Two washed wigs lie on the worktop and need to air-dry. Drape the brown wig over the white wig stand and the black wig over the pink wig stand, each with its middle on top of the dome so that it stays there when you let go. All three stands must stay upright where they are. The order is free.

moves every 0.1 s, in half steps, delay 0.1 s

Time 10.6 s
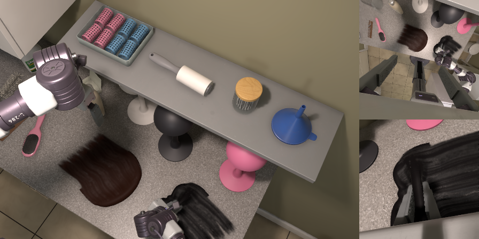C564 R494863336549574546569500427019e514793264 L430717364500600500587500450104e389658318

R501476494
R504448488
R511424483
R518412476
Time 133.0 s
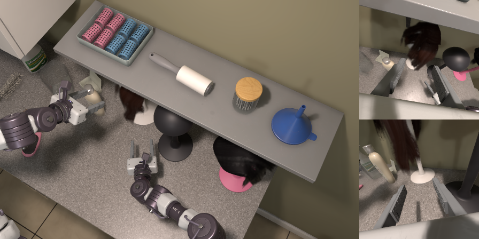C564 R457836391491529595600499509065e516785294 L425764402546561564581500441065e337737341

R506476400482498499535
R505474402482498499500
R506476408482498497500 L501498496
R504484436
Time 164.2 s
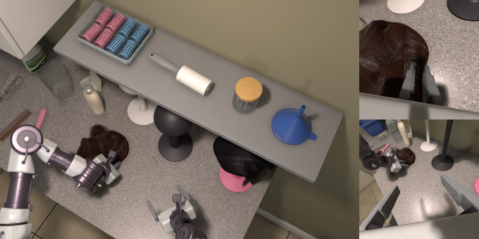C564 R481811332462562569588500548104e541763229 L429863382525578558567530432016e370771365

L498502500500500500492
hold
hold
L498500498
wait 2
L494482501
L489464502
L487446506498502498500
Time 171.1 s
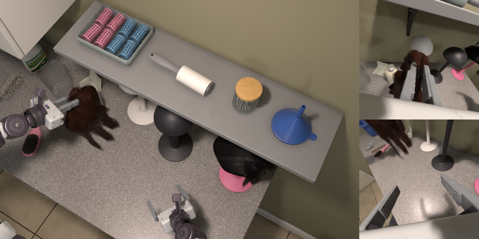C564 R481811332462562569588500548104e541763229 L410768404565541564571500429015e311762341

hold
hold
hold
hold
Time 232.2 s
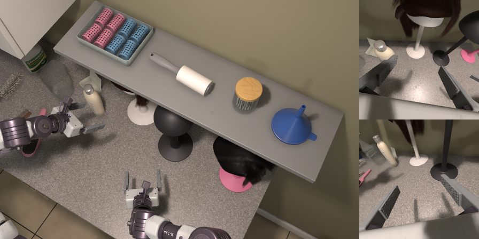C564 R460826357493547588600500508104e515753282 L416796402554567551569500427104e321758347

hold
hold
hold
hold
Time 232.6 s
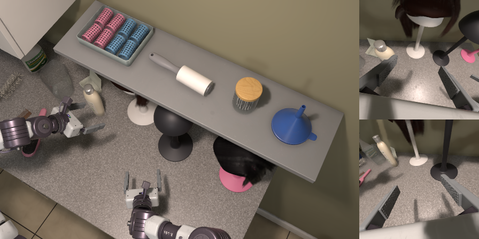C564 R460826357493547588600500508104e515753282 L416796401554567551569500427104e321758347

hold
hold
hold
hold
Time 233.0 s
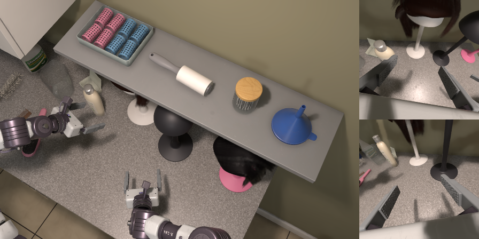C564 R460826357493547588600500508104e515753282 L416796402554567551569500427104e321758347

hold
hold
hold
hold
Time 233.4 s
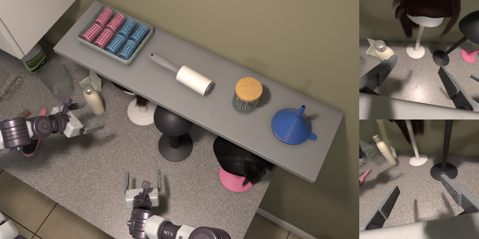C564 R460826357493547588600500508104e515753282 L416796401554567551569500427104e321758347

done
